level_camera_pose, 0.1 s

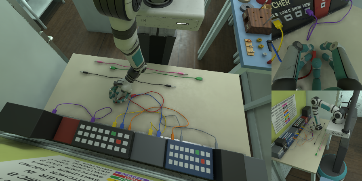R -175 707 270, -62 58 -53, -3 66 75, 33, tips 0 -28 146, 27 -9 147, 15 20 147, 12 -17 93, -23 -7 147. Base. Camera 735, -6 91 41, 100 7 0
R456677318438558447497566575033t500500500i500500500m500500500r500500500l500500500 B500500500

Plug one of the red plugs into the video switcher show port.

R455676319438558447497566575033i500500499m500499500
